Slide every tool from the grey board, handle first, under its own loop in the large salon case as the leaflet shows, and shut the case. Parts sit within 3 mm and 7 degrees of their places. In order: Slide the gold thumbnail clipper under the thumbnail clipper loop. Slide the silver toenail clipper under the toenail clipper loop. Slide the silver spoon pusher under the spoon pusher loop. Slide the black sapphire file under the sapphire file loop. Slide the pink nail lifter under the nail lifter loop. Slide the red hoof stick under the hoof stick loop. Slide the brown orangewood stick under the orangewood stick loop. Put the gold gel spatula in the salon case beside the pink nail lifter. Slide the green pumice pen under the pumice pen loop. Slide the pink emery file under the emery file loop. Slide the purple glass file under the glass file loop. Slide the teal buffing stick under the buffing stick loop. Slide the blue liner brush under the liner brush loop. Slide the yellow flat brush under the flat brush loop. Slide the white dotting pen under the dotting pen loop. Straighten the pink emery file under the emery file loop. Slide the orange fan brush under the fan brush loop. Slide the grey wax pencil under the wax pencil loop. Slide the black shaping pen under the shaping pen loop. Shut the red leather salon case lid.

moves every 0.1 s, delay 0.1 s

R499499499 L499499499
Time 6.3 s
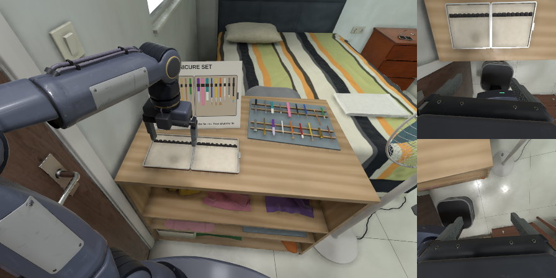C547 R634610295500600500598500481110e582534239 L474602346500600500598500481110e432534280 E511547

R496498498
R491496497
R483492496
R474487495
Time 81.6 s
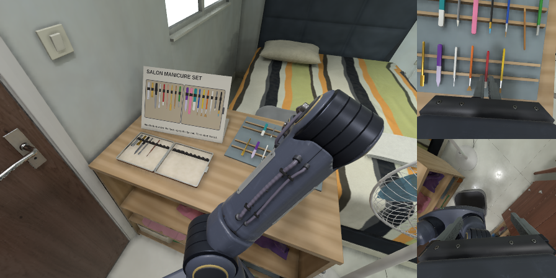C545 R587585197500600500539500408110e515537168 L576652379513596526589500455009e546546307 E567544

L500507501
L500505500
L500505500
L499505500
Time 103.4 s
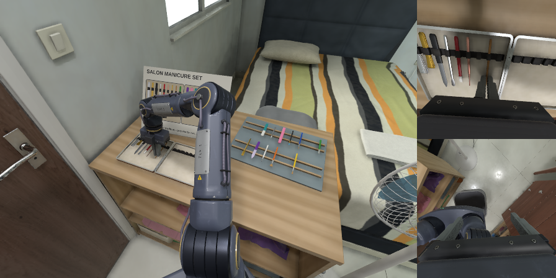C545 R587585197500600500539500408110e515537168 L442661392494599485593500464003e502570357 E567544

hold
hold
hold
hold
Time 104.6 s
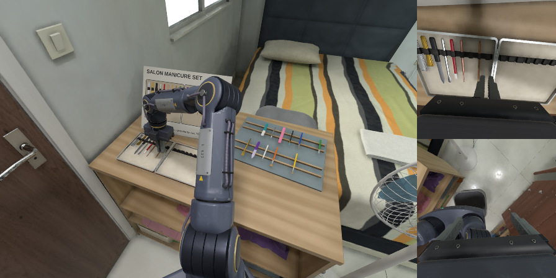C545 R587585196500600500539500408110e515537168 L450654392496599488593500463007e506563352 E567544

L557492501507502497500
L558494501507502496500
L558495502507501496500
L558495502507501496500e514483475
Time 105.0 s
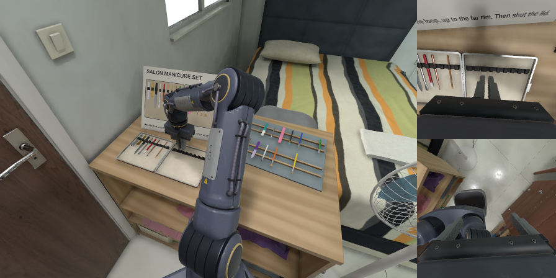C545 R587585197500600500539500408110e515537168 L473651393500600499592500461007e514552341 E567544

L558495502507501497500e514485476
L558496501507502496500e513487477
L558497502507502496500
L559498502508502496500
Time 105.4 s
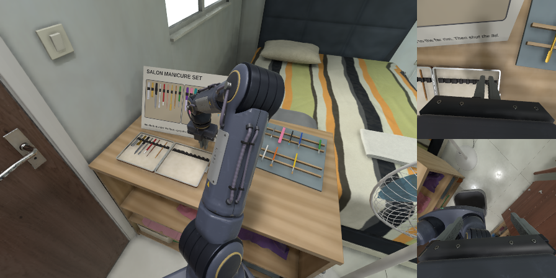C545 R587585197500600500539500408110e515537168 L497650394505600509591499459007e520546331 E567544

L559498503508501497500
L558499503507501497500
L556500503507501497500e520501488
L549501503506502497500e519503491
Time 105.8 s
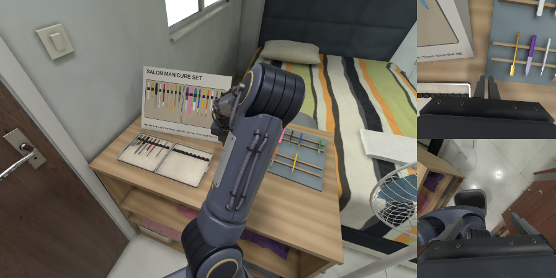C545 R587585197500600500539500408110e515537168 L521649396509598519591500458007e526544324 E567544

L538501503505501498500
L525502504503501498500
L517503503502501498500
hold
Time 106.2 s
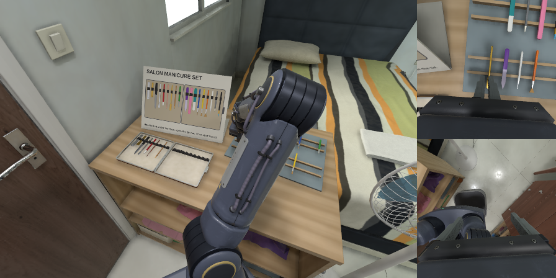C545 R587585197500600500539500408110e515537168 L537650397512596526590500456007e533545321 E567544

L502500500501500500500
hold
hold
hold
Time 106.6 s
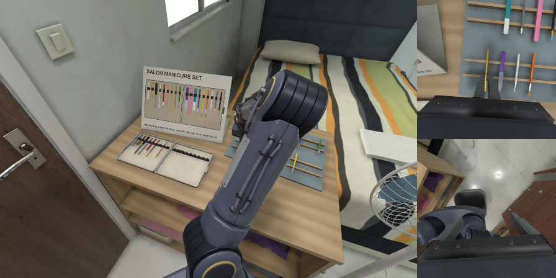C545 R587585197500600500539500408110e515537168 L539651398513596527590500456007e533545321 E567544

hold
L498499500
hold
hold
hold
